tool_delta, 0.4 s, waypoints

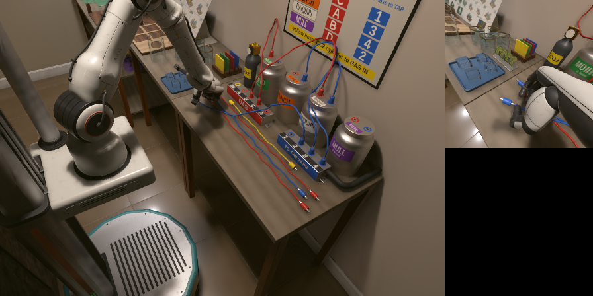R -87 837 1117, -28 94 19, 56 0 83, 12, tips 24 43 154, 24 91 157, 9 61 105, -14 57 94, -30 56 85. Base. Camera 866, 2 72 69, 100 -2 0

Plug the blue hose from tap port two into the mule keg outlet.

R514501542500500499499t500501500i500498500m500501500r500500500l500500500
